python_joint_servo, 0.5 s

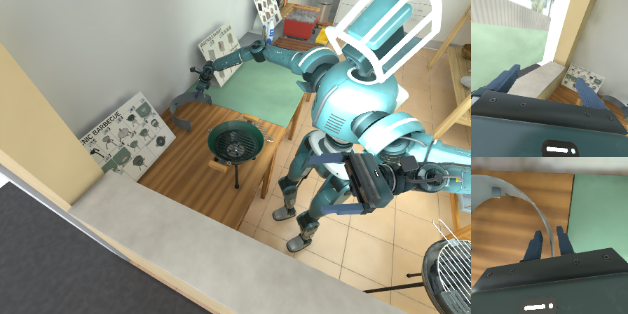R joints 75 69 -108 45 -70 37 -1, 489 -697 74, 40 -20 -89, -46 -89 0, 29. L joints 57 126 -37 141 67 -8 -125, 394 320 530, 95 -30 -7, -30 -95 1, 110. Torso joints 500. Base. Camera 648 504 941, -20 -59 -78, -95 32 0
right.servo_j([1.305, 1.201, -1.881, 0.783, -1.213, 0.651, -0.017])
right.gripper.move(0.029)
left.servo_j([0.997, 2.193, -0.647, 2.456, 1.162, -0.142, -2.181])
left.gripper.move(0.110)
torso.move(0.500)
base.move(0.000, 0.000, 0.000)

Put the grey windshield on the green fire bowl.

right.servo_j([1.293, 1.189, -1.875, 0.761, -1.199, 0.649, -0.030])
right.gripper.move(0.000)
